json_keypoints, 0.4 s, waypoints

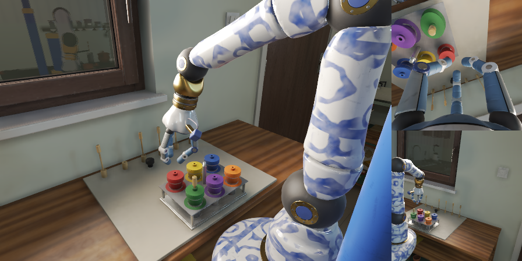R 392 96 186, 14 17 -98, 70 68 22, 23, tips 0 -20 146, 17 10 147, -17 10 147. Base. Camera -76 410 522, 69 -59 -42, -65 -76 0
{"arm": {"points": [374.8, 75.5, 303.4, 376.8, 80.8, 181.6, 407.0, 110.5, 191.1], "thumb": [0.0, -19.5, 146.3], "index": [17.1, 9.7, 146.9], "middle": [-17.2, 10.0, 146.9]}, "base": [0.0, 0.0, 0.000]}

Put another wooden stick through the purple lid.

{"arm": {"points": [497.8, 131.0, 304.4, 507.9, 134.8, 182.9, 546.4, 151.2, 194.4], "thumb": [0.0, -19.7, 146.3], "index": [16.9, 9.8, 147.0], "middle": [-17.1, 10.1, 146.9]}}
